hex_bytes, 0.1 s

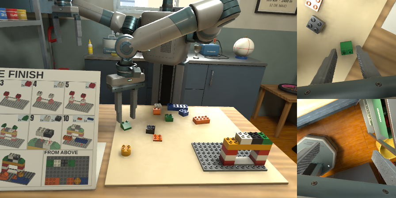R -403 128 992, 0 100 0, -90 0 44, 128. L -67 342 618, 0 100 0, -81 0 -59, 47. Base. Camera 399, 2 39 92, 100 -5 0

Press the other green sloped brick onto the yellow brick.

800800800800800800000800800800800800800A2C800800800
